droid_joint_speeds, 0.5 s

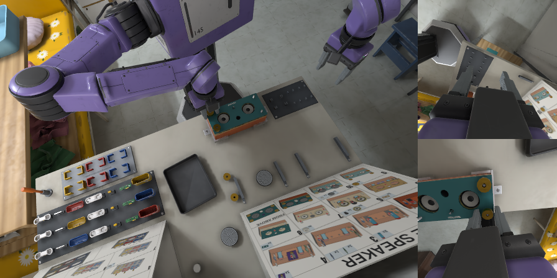R joints 118 57 62 140 -56 -91 113, 328 -161 78, 0 0 -100, -13 -99 0, 33. L joints 128 48 56 111 84 93 -62, 466 198 141, 0 0 -100, 100 5 0, 63. Torso joints 635. Base. Camera 643 -291 685, -36 11 -93, 54 83 -11

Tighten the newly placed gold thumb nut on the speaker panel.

[-0.12, 0.03, 0.12, 0.00, 0.00, -0.08, -0.85, 1.00, 0.00, 0.00, 0.00, 0.00, 0.00, 0.00, 0.00, 0.33, 0.000, 0.000, 0.000, 0.000]
